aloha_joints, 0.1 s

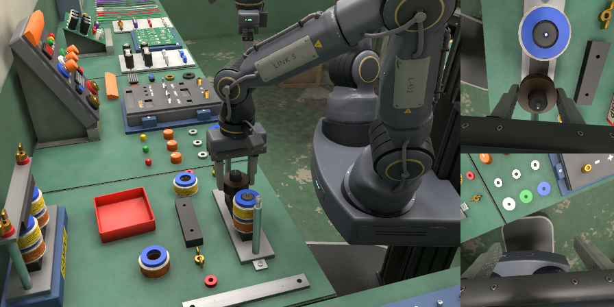R joints -26 9 7 98 -18 84 36, 360 -112 233, 0 0 -100, 0 -100 0, 110. L joints -5 14 3 115 -25 56 130, 384 209 82, 1 0 -100, 95 30 1, 55. Torso joints 397. Base. Camera 378 906 604, 2 -84 -55, -100 -2 0
[-0.080, 0.244, 0.051, 2.008, -0.438, 0.976, 2.269, 0.50, -0.449, 0.156, 0.114, 1.718, -0.313, 1.467, 0.627, 1.00, 0.397, 0.000, 0.000, 0.000]

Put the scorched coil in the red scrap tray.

[-0.100, 0.190, 0.066, 1.952, -0.406, 1.089, 2.245, 0.41, -0.449, 0.156, 0.114, 1.718, -0.313, 1.467, 0.627, 1.00, 0.397, 0.000, 0.000, 0.000]
